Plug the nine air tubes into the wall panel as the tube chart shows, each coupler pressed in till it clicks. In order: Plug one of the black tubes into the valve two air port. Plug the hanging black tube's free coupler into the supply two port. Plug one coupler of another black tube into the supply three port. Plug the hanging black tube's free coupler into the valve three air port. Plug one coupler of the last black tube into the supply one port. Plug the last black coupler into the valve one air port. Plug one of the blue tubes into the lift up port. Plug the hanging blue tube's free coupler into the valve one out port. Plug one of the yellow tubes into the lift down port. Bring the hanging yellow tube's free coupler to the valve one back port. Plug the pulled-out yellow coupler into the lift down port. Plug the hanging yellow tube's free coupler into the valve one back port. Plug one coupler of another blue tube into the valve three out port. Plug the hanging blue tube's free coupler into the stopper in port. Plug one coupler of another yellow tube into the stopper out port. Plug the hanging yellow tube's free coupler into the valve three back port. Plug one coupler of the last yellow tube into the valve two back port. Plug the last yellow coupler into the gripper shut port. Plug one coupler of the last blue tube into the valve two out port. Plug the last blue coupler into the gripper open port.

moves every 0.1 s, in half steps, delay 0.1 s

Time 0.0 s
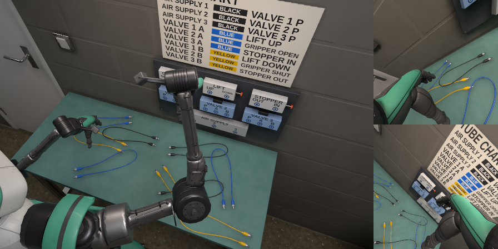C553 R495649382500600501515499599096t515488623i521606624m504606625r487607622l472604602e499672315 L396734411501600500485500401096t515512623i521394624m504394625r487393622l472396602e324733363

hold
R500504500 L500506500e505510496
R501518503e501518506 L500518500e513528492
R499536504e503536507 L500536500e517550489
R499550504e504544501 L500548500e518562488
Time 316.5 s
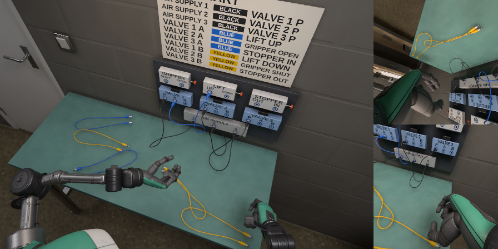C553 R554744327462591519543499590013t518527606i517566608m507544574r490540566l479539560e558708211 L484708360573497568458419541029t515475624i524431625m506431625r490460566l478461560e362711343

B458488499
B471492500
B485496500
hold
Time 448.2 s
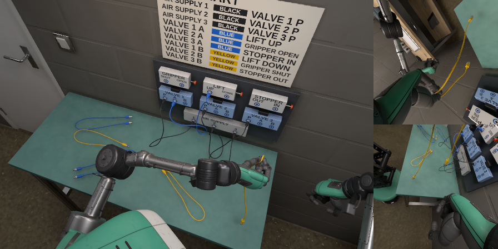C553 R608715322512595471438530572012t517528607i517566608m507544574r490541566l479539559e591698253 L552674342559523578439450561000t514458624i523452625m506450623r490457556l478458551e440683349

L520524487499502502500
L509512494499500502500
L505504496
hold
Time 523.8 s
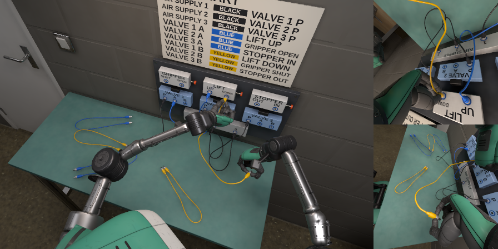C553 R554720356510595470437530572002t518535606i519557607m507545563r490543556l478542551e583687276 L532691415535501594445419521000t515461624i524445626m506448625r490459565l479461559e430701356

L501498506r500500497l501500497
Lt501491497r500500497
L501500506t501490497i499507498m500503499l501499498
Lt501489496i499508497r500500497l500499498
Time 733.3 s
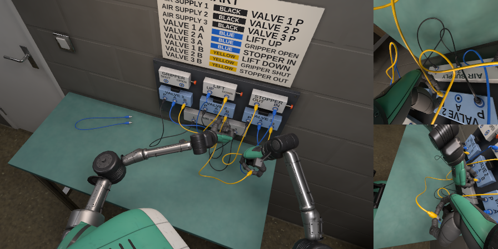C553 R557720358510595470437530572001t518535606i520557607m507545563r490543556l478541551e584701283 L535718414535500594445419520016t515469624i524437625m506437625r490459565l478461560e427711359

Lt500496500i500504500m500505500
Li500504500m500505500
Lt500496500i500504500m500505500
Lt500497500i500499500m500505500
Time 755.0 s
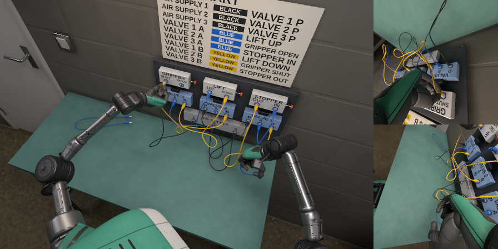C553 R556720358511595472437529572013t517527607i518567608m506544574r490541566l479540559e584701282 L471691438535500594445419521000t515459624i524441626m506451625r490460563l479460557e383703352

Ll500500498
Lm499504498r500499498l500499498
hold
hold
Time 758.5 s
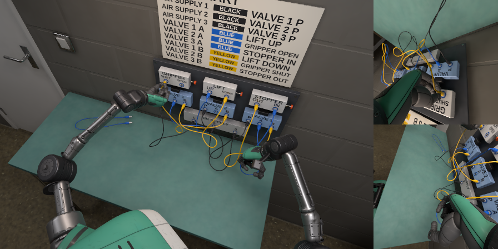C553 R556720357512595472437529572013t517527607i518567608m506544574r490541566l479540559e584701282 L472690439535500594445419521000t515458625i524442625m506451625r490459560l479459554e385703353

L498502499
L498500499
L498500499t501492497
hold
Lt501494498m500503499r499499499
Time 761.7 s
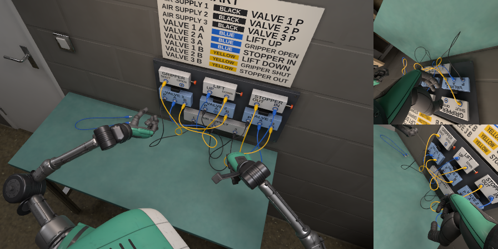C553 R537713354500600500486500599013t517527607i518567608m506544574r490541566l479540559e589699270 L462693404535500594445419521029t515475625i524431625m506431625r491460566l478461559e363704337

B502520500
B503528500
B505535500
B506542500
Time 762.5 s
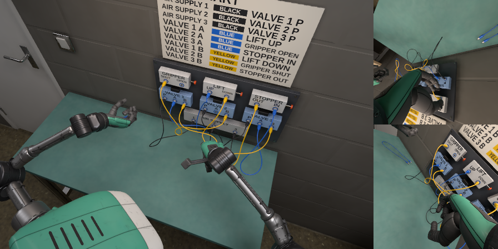C553 R512713367500600501486499599013t517527607i518567608m506544574r490541566l479540559e564699283 L437693417535500594445419521029t515475625i524431625m506431625r491460566l478461559e338704350

B509566500
B509569499
B509570500
B509569500
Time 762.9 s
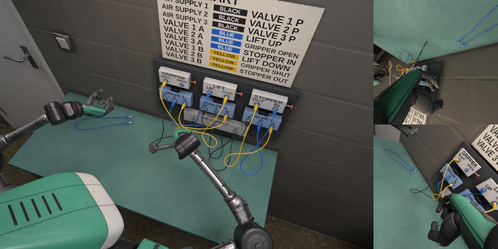C553 R487713381500600500486500599013t517527607i518567608m506544574r490541566l479540559e539699296 L412693430535500594445419521029t515475625i524431625m506431625r491460566l478461559e313704363

B509568500
B509566499
B509563499
B508559500
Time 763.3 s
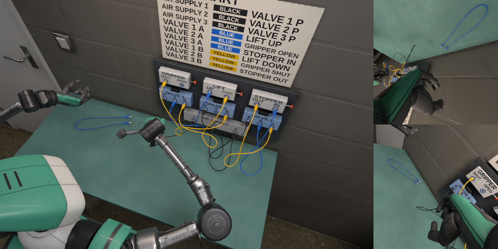C553 R461713394500600500487500599013t517527607i518567608m506544574r490541566l479540559e513699310 L386693444535500594445419521029t515475625i524431625m506431625r491460566l478461559e287704377

B507554500
B506548500
B506542500
B505535500
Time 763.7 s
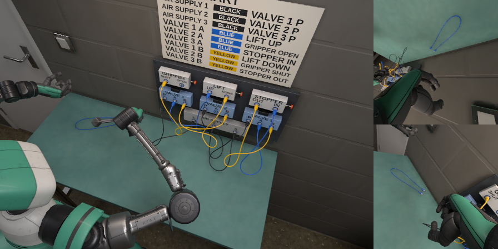C553 R439713405500600500487500599013t517527607i518567608m506544574r490541566l479540559e492699321 L364693455535500594445419521029t515475625i524431625m506431625r491460566l478461559e266704388

B504527500
B502518500
B501510500
hold
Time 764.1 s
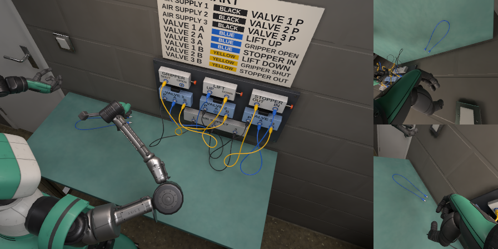C553 R428713411500600500487500599013t517527607i518567608m506544574r490541566l479540559e482699327 L354693461535500594445419521029t515475625i524431625m506431625r491460566l478461559e255704394

hold
hold
hold
hold
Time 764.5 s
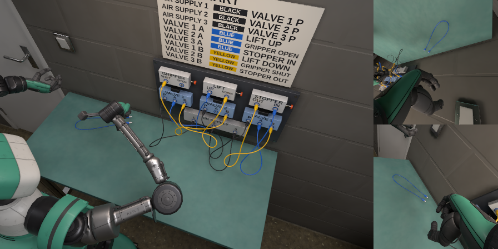C553 R429713411500600501487499599013t517527607i518567608m506544574r490541566l479540559e481699327 L354693461535500594445419521029t515475625i524431625m506431625r491460566l478461559e254704394

hold
hold
R500522519
R497546541
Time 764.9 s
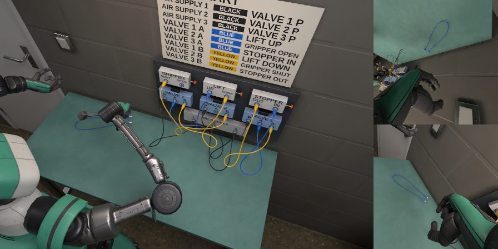C553 R428713411500600500487500599013t517527607i518567608m506544574r490541566l479540559e481699327 L353693461535500594445419521029t515475625i524431625m506431625r491460566l478461559e254704394

R495564559
R493570565
R494576568
R494576568
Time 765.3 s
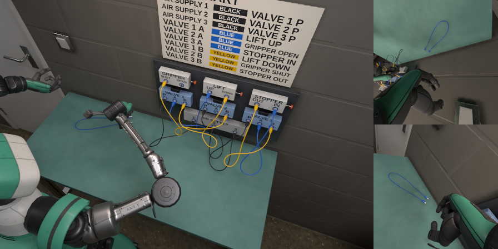C553 R428725423500600500486500599013t517527607i518567608m506544574r490541566l479540559e479704333 L353693461535500594445419521029t515475625i524431625m506431625r491460566l478461559e254704394

R495576571e480522542
R495576571
R495574571
R495574571
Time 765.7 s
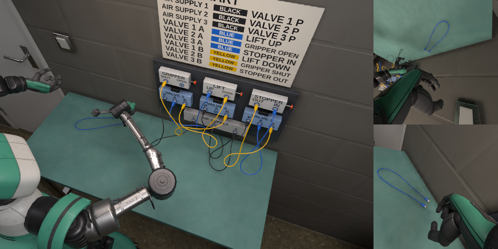C553 R427742437500600499486501599013t517527607i518567608m506544574r490541566l479540559e474709343 L354693461535500594445419521029t515475625i524431625m506431625r491460566l478461559e254704394

R495574571
R495570571
R495554559
R497536541
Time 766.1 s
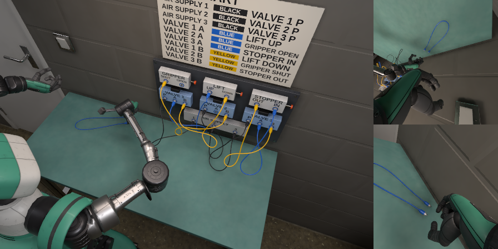C553 R426757452500600499486501599013t517527607i518567608m506544574r490541566l479540559e467716353 L354693461535500594445419521029t515475625i524431625m506431625r491460566l478461559e254704394

R499520523
R500508512
R499502504
hold
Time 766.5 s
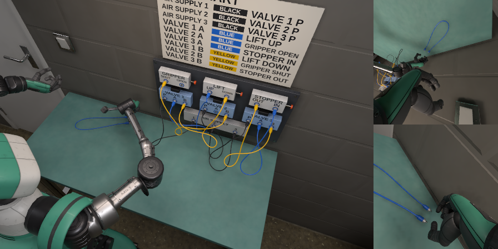C553 R425763459500600500486500599013t517527607i518567608m506544574r490541566l479540559e462718357 L354693461535500594445419521029t515475625i524431625m506431625r491460566l478461559e254704394

hold
R500498500
hold
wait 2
R496518495e501500498
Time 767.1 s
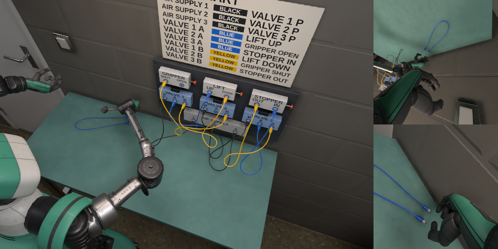C553 R425763459500600500487500599013t517527607i518567608m506544574r490541566l479540559e462718357 L353693461535500594445419521029t515475625i524431625m506431625r491460566l478461559e254704394

R491538492499498502500
R489546491
R489544491500496500500
R494534491
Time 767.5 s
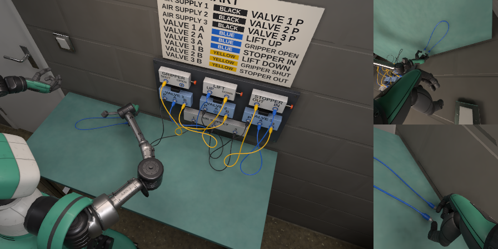C553 R423771457500600500486500599013t517527607i518567608m506544574r490541566l479540559e462720357 L353693461535500594445419521029t515475625i524431625m506431625r491460566l478461559e254704394

R498526492
R501514491
R501510491
R501510496
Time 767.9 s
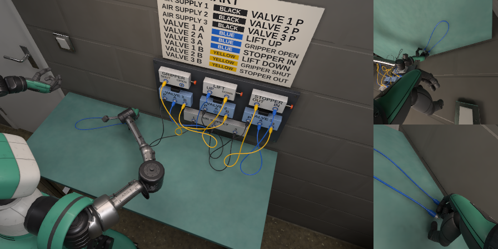C553 R423775456500600500484500599013t517527607i518567608m506544574r490541566l479540559e463723355 L353693461535500594445419521029t515475625i524431625m506431625r491460566l478461559e254704394

R500512500
hold
hold
Rt500502500i500498501
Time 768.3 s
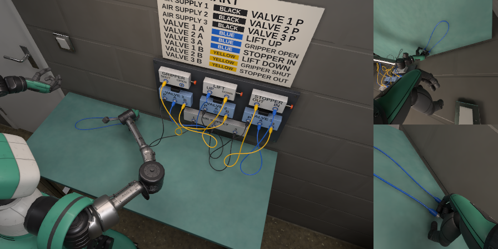C553 R423777456500600500484500599012t517528607i518566607m506544574r490541566l479540559e463723355 L353693461535500594445419521029t515475625i524431625m506431625r491460566l478461559e254704394

Rt500504500i500496501
Ri500496501
Rt500504500i500495501
Ri500495500
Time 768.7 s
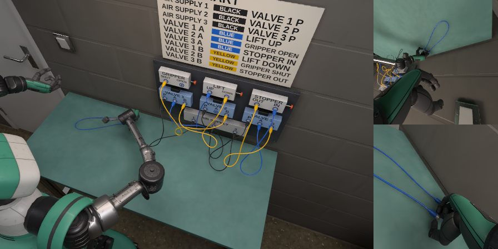C553 R423777456500600500484500599007t517531607i518563608m506544574r490541566l479540559e463723355 L353693461535500594445419521029t515475625i524431625m506431625r491460566l478461559e254704394

Ri500495500
R501502498t500502500i500495500
Rt500498499i500500501
Rt501502498i501498498m500500499r500500499
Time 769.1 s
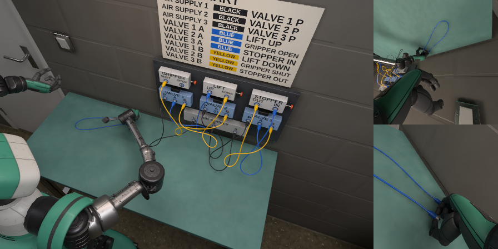C553 R423777456500600500484500599003t517533607i518558608m506544574r490541566l479540559e463723355 L353693461535500594445419521029t515475625i524431625m506431625r491460566l478461559e254704394

Rt501506496i501495496m500500497r500500497l500500498
Rt501509496i501492496
Rt501507497i501493497m500500497r500500497l501500497
Rt501507497i502492497m500500497r500500497
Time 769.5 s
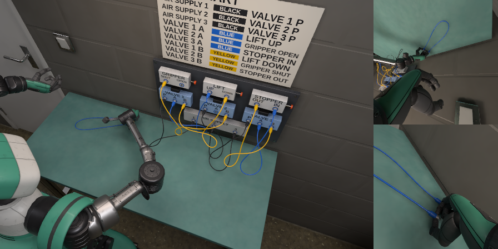C553 R423777456500600500484500599001t518534605i519557606m506544571r490540563l479540557e463724355 L353693461535500594445419521029t515475625i524431625m506431625r491460566l478461559e254704394

R500498500t501508497m500500497l501501498 L512504489500502500500
R500494500i501492497m500500497r500500497l500500498 L535510472500508500500
R500484500m500500497l500500498 L556518455500512500500
R501470498 L569522445501516498500
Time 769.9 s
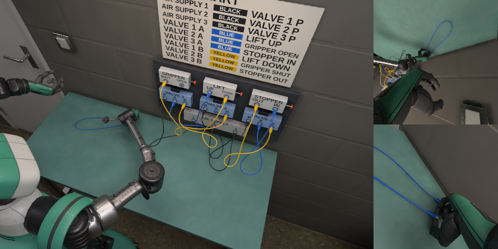C553 R423776456500600500484500599001t518535606i519557607m506544567r490540560l479540554e463723355 L358694457539500592446419523029t515475625i524431625m506431625r491460566l478461559e255704395

R500452500m500500497r500501497l500501498 L576526438501518498500
R499434504e501468506 L578526436503518499500
R499420494496494499500e504460505 L578526436502518501500
R502416471488482500500m500501499r499501499l500501499e510462495 L578526436500518500500e543500533
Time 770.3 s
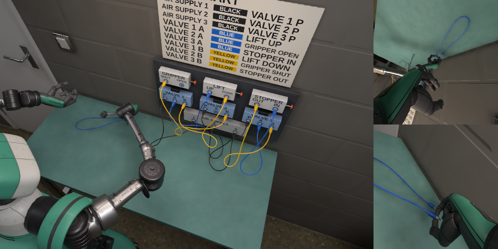C553 R423765456500600500484500599001t518535606i519557607m506544564r490541557l479541552e464719355 L375700444550499587449419528029t515475625i524431625m506431625r491460566l478461559e261705401

R506416451484472499500e515464488 L579526437501518498500
R507410442481468500500 L579524437501518498500
R507408438479468499500i502492495r500502499 L576526438500518500500
R508406441478466497500 L576528438500518500500
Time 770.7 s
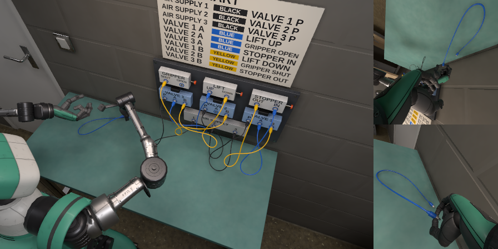C553 R424746445502599489465511593001t518535606i519557607m506545563r490542556l478542551e466711353 L392705430560498580452419535029t515475625i524431625m506431625r491460566l478461559e272706408

R507406442477466499500 L576526438501518498500
R506406439478466500500 L576526438501518498500
R504418446481472500500e494460501 L569522445501516498500
R505438460484478499500 L552516457500514500500
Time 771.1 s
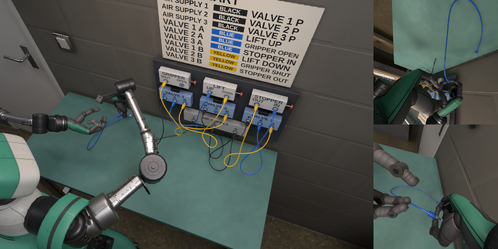C553 R426727432507597476444524580001t518535606i520557607m506545563r490543556l478542551e467704353 L408711417570497571457419540029t515475625i524431625m506431625r491460566l478461559e287708414

R502460475489486498500 L532510473500510500500
R499478487494492498500 L516506487
R499490494497496501500 L507502493
L502500497
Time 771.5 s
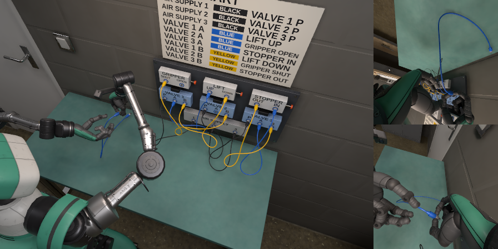C553 R426719427510595470438529572001t518535606i520557607m506545563r490543556l478542551e465698354 L415713411574497567459419542029t515475625i524431625m506431625r491460566l478461559e295710416

R501500498
hold
hold
hold
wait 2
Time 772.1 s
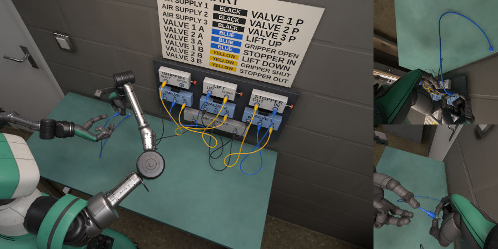C553 R426719427510595470437529572001t518535606i520557607m506545563r490543556l478542551e465698354 L415713411574497567459419542029t515475625i524431625m506431625r491460566l478461559e295710416

L518494516496498507500
L532490531490496512500
L533496534491498511500
L522506531
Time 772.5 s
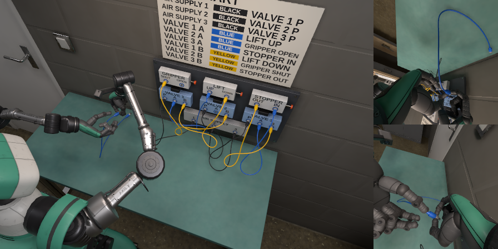C553 R426719427510595470437529572001t518534606i520557607m506545563r490543556l478542551e465698354 L419712415573504569462419545029t515475625i524431625m506431625r491460566l478461559e299707417

L506510528
L496512521
L493510514
L495508508
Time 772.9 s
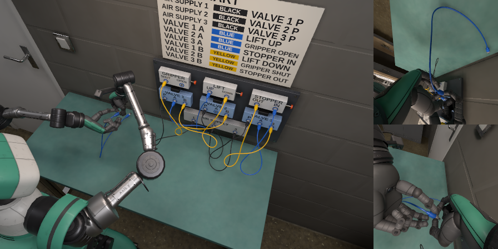C553 R426719427510595470437529572001t518534606i520557607m506545563r490543556l478542551e465698354 L421715421573506568463419546029t515475625i524431625m506431625r491460566l478461559e301708417

hold
hold
hold
Lt500494500i500504500m500505500
hold
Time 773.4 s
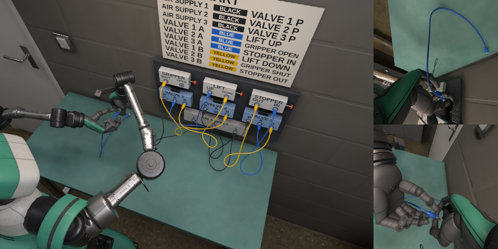C553 R426719427510595470437529572001t518534606i520557607m506545563r490543556l478542551e465698354 L420716422573506568463419546028t515475625i524431625m506431625r491460566l478461559e299709416

Lt500495500i500504500m500505500
Lt500495500i500504500m500505500
Lt500496500i500504500m500505500
Lt500495500i500504500m500505500
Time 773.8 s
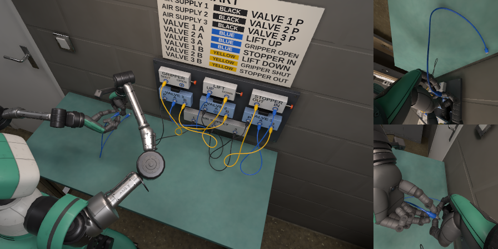C553 R426719427510595470437529572001t518534606i520557607m506545563r490543556l478542551e465698354 L420716422573506568463419546015t515468625i524437625m506438625r491460566l478461559e299709417

Lt500495500i500504500m500505500
Lt500495500i500504500m500505500
Lt500497500i500505500m500501500
Lt500498499i500501500m500502499
